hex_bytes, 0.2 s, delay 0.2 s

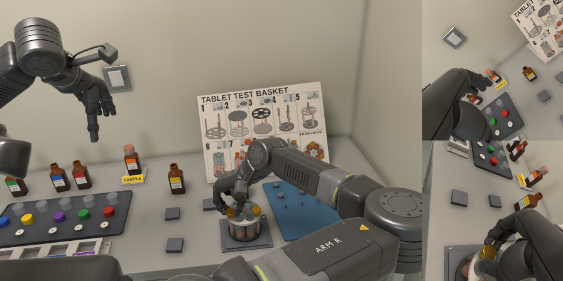R -18 612 657, 0 100 0, -86 0 52, 16, tips 14 32 124, 23 63 125, 6 63 125, -10 40 63, -21 40 56. L -271 314 641, 0 100 0, -2 0 -100, 96, tips 15 12 123, 21 -106 124, 4 -106 125, -13 -107 122, -28 -104 102. Base. Camera 721, -6 51 86, 99 11 0

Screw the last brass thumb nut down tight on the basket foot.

8018027F77F77F98CEFA88017E180F8038148148028168008028007F0800800800800800800800800800000800800800800800800800800800800800800800800800800800800
